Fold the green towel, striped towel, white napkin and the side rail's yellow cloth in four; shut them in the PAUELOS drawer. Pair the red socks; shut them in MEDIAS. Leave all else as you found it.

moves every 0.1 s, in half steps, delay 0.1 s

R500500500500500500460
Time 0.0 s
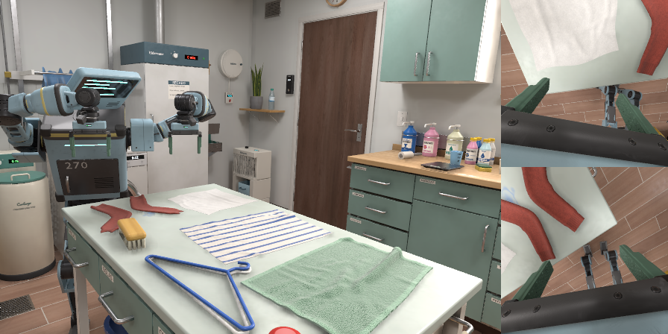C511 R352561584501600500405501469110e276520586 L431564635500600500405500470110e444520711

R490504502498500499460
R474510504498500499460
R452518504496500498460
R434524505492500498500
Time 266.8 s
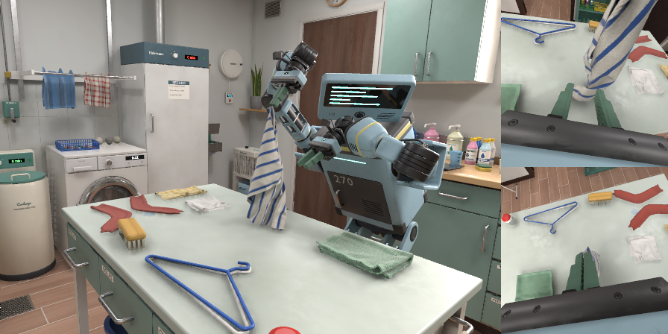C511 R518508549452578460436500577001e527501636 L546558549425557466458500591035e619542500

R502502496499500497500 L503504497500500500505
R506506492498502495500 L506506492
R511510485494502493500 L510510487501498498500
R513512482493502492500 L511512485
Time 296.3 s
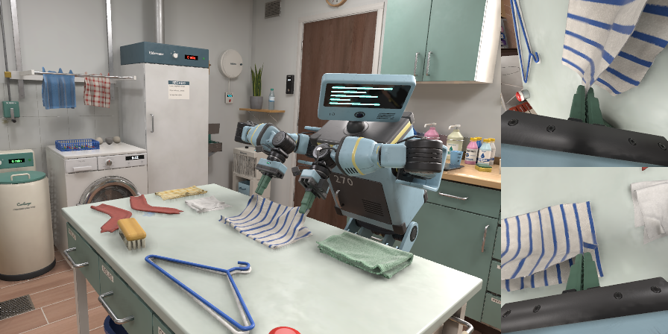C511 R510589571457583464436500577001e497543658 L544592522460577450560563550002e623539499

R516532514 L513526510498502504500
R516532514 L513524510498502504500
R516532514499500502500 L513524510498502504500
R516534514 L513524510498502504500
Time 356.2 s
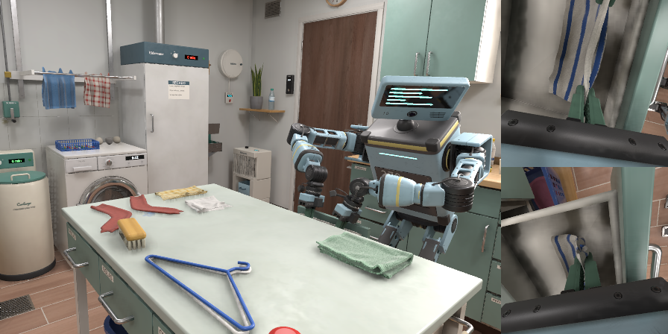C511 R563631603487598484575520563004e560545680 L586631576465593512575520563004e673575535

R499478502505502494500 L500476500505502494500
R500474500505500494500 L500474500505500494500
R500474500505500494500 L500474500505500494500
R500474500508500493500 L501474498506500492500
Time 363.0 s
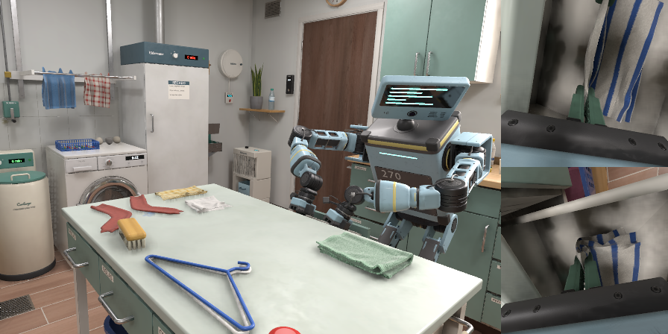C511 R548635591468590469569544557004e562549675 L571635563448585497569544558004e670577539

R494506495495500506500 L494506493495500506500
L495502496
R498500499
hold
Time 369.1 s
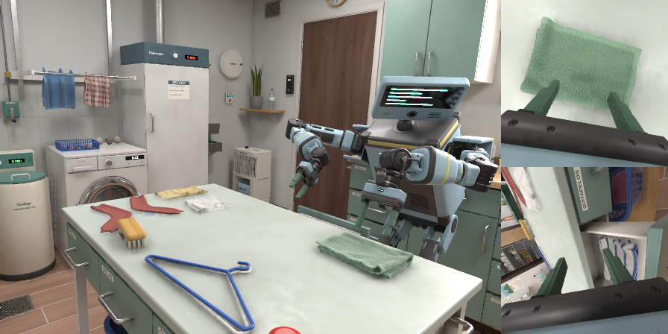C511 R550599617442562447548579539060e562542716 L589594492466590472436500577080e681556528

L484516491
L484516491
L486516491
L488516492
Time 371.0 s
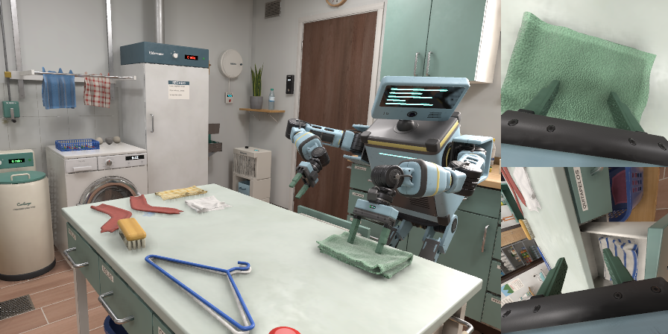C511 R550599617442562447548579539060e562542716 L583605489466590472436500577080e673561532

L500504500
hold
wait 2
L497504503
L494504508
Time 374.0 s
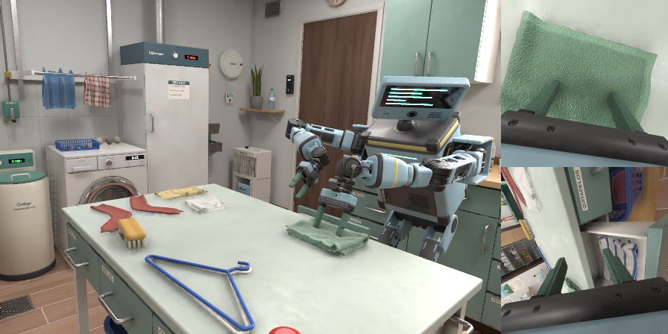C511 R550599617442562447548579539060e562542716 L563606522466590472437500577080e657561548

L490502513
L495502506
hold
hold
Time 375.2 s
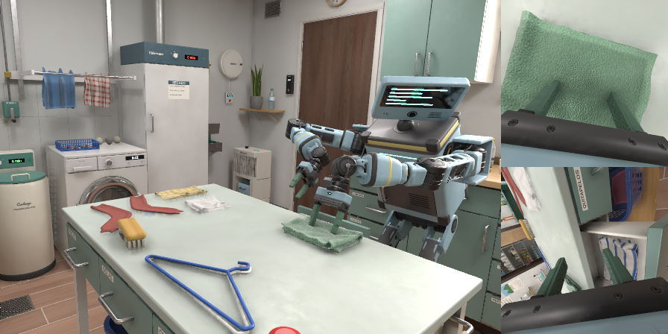C511 R550599617442562447548579539060e562542716 L561606525466590472437500577080e655561551

L479502532
L479502532
L481504531499500502500
L480504533
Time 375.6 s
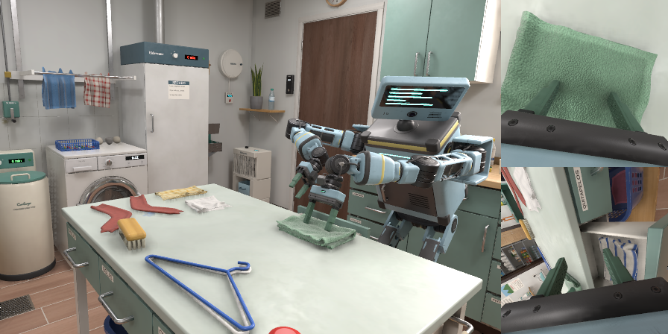C511 R550599617442562447548579539060e562542716 L556606532466590472437500577080e650560557

L480502533500500500500
L482502534
L482504534
L485502533
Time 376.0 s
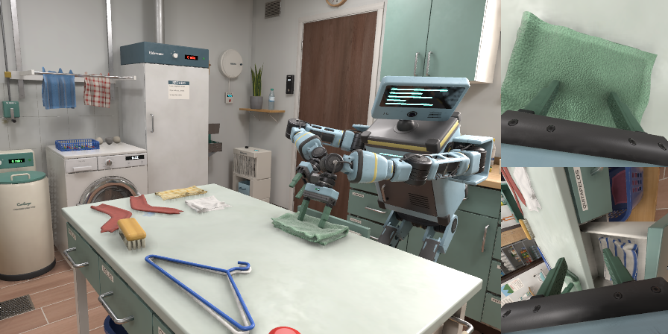C511 R550599617442562447548579539060e562542716 L552606539466590472436500577080e647560564

L485502533
L484502535
L485502537
L488502530
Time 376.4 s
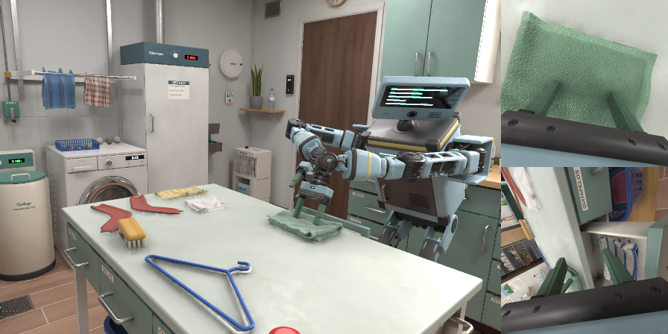C511 R550599617442562447548579539060e562542716 L549606546466590472436500577080e644559571

hold
hold
hold
hold
hold
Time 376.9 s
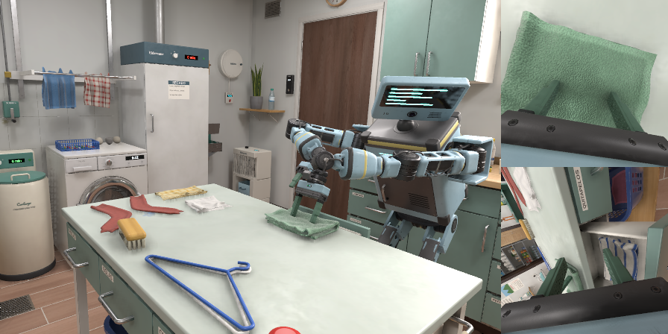C511 R550599617442562447548579539060e562542716 L548606548466590472436500577080e643558573

hold
L503504503
L507504508
L513502510
L518504513
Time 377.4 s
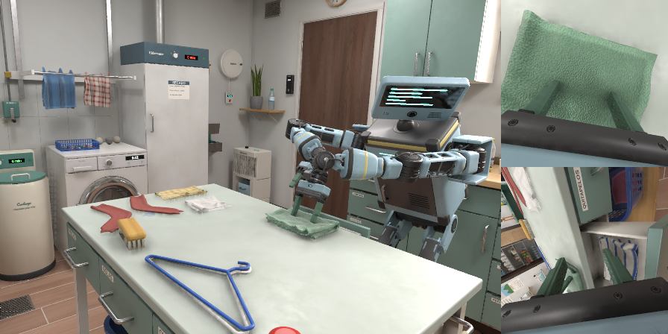C511 R550599617442562447548579539060e562542716 L550606550466590472436500577080e645560568

L522504515
L522504515500498500500
L522504515
L520504514
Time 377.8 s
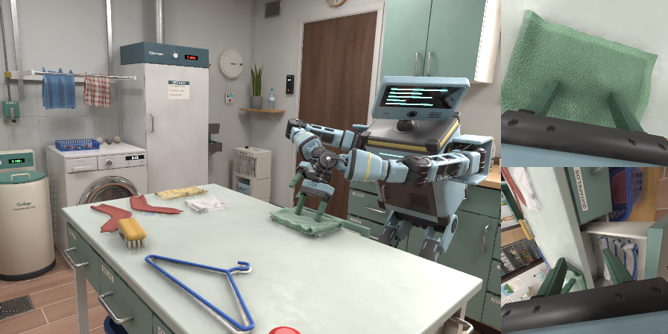C511 R550599617442562447548579539060e562542716 L553606553466589472436500577080e648562562

L516504512
L513504510
hold
hold
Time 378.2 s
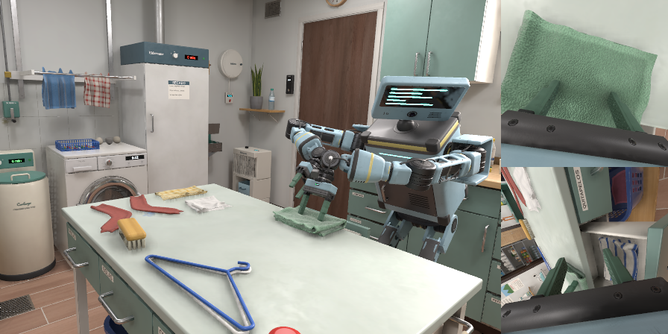C511 R550599617442562447548579539060e562542716 L556606555466589472436500577080e650563558

hold
R501500498499500502500 L502492501501502498494
R502502496499500502505 L504480500501504498490
R505502489498500504500 L511466501501506498490
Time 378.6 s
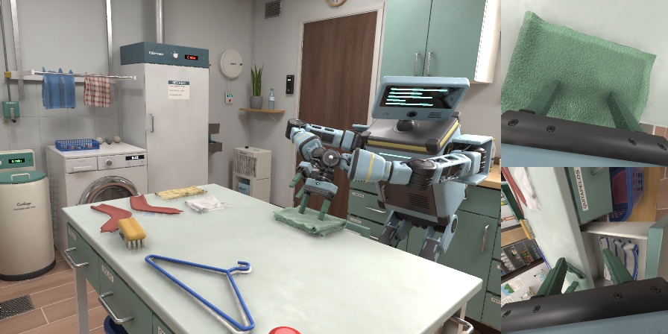C511 R550599617442561447547579539061e561542716 L557604555466590472437500578070e651563557

R508500484e496496474 L514458502499510497497
R509500484499502502500e496492476 L516466503492516494500
R506500487499502502500e497496479 L517478501486522491500
R506500487499500502500e497502483 L519486502484526491500
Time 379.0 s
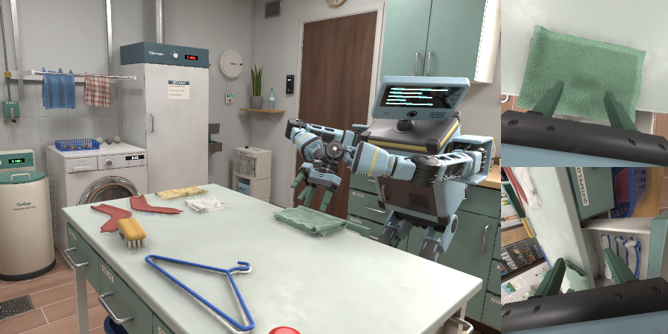C511 R551599614440560447546580538065e561541711 L560597556466590472447507584067e653559554

R507500485e498500481 L523486502484528491500
R510500483497500501500e497500477 L530486503483528490500
R511498481497500503500e497496479 L532486502482526492500
R512500479 L533488504483526490500
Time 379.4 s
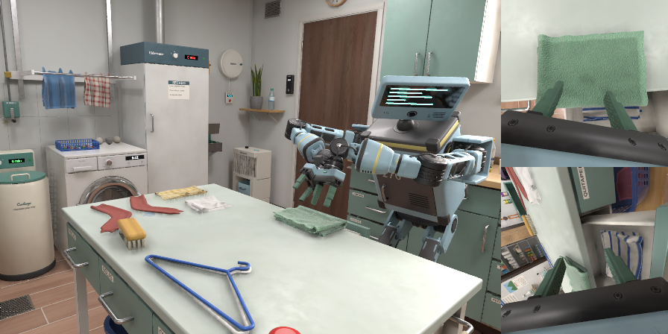C511 R553599610439558446545581537065e560541707 L566594556465588467466521592067e656557549

R510502478499500502500 L536490503484526491500
R511500476499500502500 L536488503484528491500
R511500476499500502500 L536490503483528490500
R513500477499500502500 L531492503483526490500
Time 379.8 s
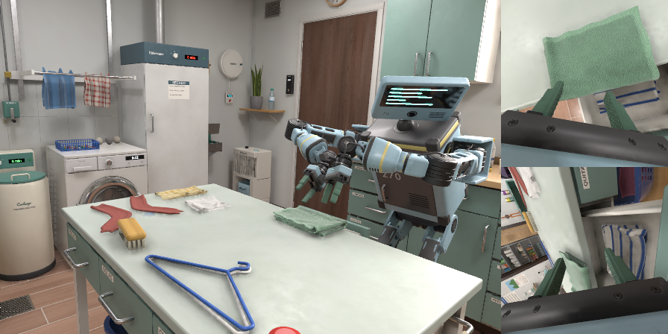C511 R556599605439557445544582536065e559541700 L574591557464586464488534593067e661556543

R510500478499500502500 L528496502484526492497
R510500478497500503500 L526498501482526496500e521488479
R510500478 L522500499482526501500e527490475
R510500478 L521502498483526503500
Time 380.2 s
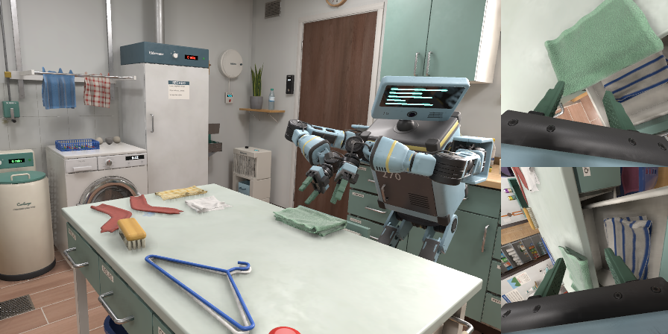C511 R558599600438555444543583535065e559542694 L580591557458581460507547588064e666554538

R510500478499500502500 L520506500482526505500
R511502476 L522510499480528504500
R511500476499500502500 L522510501480528504500
R509498476499500502500e505492469 L522510499482526505500
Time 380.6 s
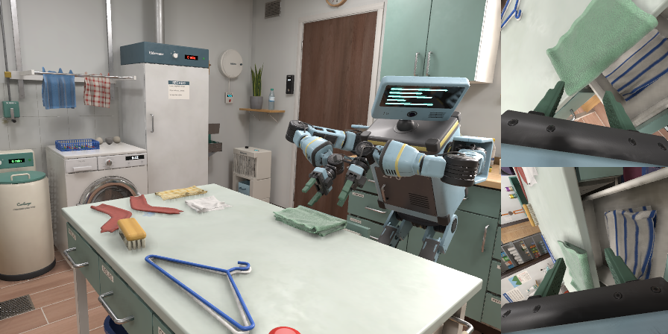C511 R560599595437554444542584534065e560542688 L584592557447574458522560577064e673554533

R509498476 L520512500482526505500
R509498476499500502500 L519512498482526505500e534500478
R511500476497500503500 L514510498480526504500
R510502478 L512512499480526504500
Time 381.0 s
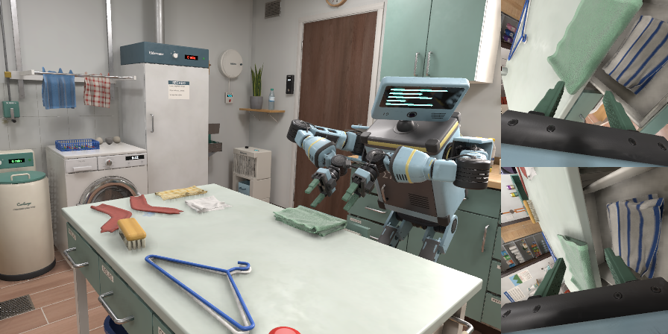C511 R562599591436553444541585534065e561541683 L588594557437567460532569565064e679555529

R507502481499500502500 L510516498482526505500
R507500481 L507512494482526505500
R504502478499500502500 L501514489481526507500
R496508470 L485520480485524509500
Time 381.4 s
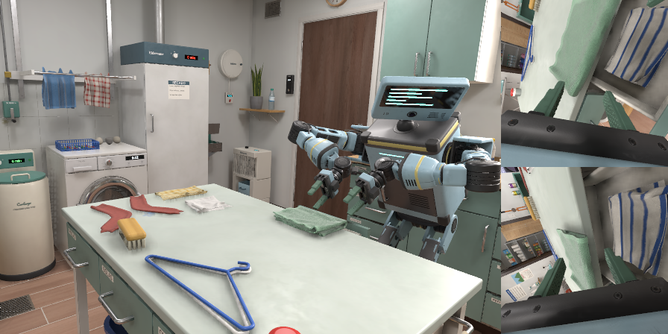C511 R563599585436551443540586533065e562542677 L590597556426557465540580544064e687557524

R486514463497498501500 L471526471489520510500
R477518463 L466528469491516511500
R473522468499500502500 L463524470494514508500
R469522468 L463524470496508505500e497510503
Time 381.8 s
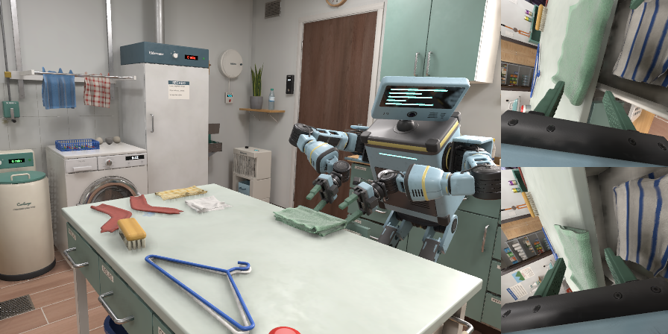C511 R559603578435550442539586532065e563546672 L583603550418549471540586533064e690562523

R466522469 L463522470
R469520477 L471518478
R478516485 L479514484
R490506493
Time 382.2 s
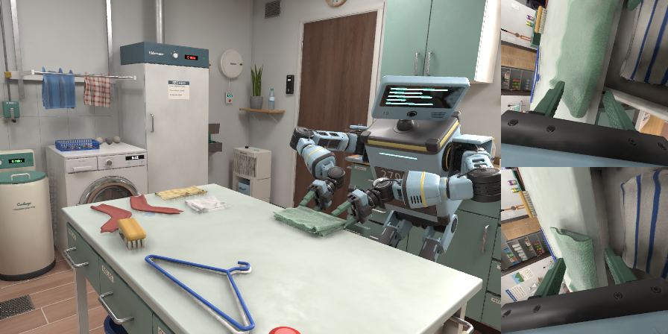C511 R553608573435550443538587532065e563549669 L576607545417548471539586532064e688564524

hold
R500500500 L500500500
hold
hold
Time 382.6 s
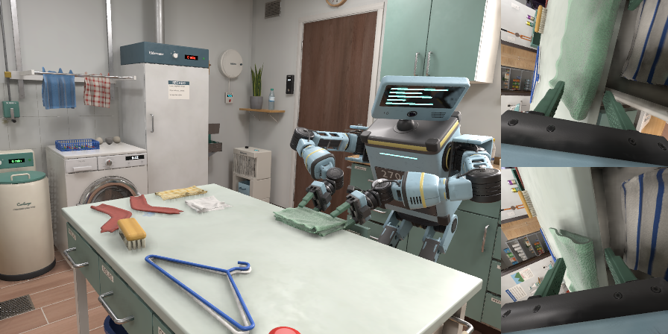C511 R552608572435550442538587532065e563549669 L576607544417548471539586532064e688564525

hold
R500492500498500499477 L499494502500500500478
R500484500498500499460 L498488504500500500460
R502484501500500500460e500482504 L499488502499500502460
R502488501500500500460 L502490501499500502460
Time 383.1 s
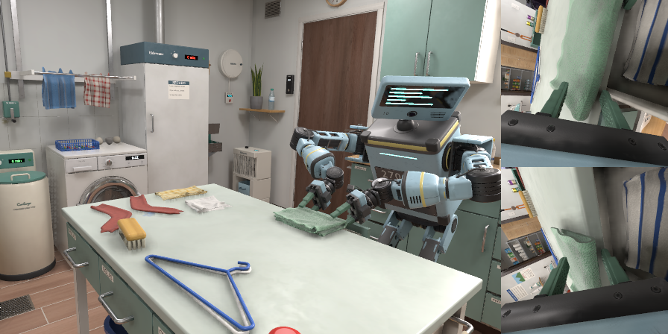C511 R552606572435550442539587531039e563548670 L576606545417548471539586532039e688563525

R502494501500500500468 L499484497499500502468
R501498503
R501498503 L500500500
hold
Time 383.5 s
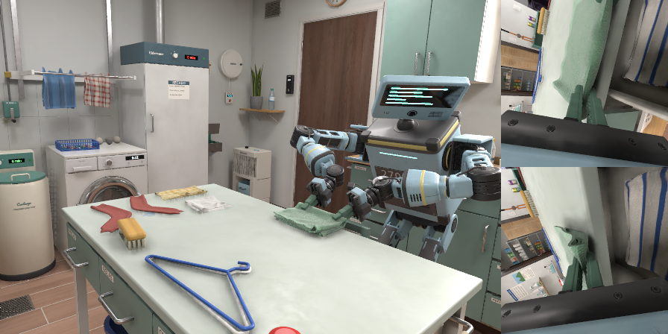C511 R553604573436550442539587532009e563547670 L576604545417548471539587532008e688562524

R500498500
hold
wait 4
R502494501501500498500 L502492501501500498500
R501486503503498497500 L503484503504500495500
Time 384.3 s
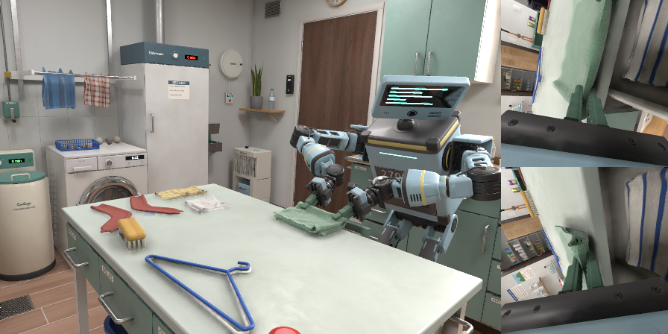C511 R553604573436550442539586532009e563546670 L576604545417548472539586532008e688562524

R500474504504498495500 L503474503504500495500
R500468504504500495500 L500468504504500495500
R499466506507500494500 L500466504506500492500
R499466506508500493500 L500466504507500490500
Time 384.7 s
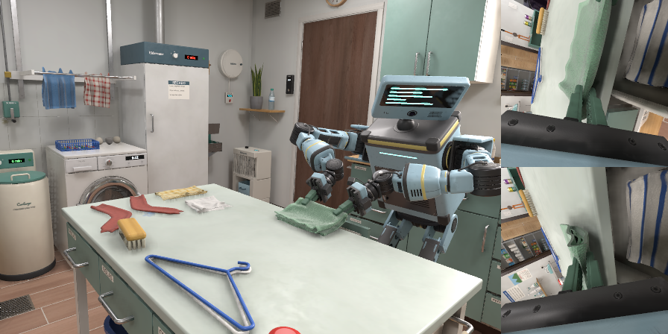C511 R553598573438554443541584535009e563541672 L576598546419552473542584535008e688557524

R497466505509500491500 L497466505507500490500e491458505
R497466507509502491500e506468507 L497466505507500490500
R497466507507502490500e505470509 L497466507509500491500
R497466507506500492500e505474509 L497466507509498491500
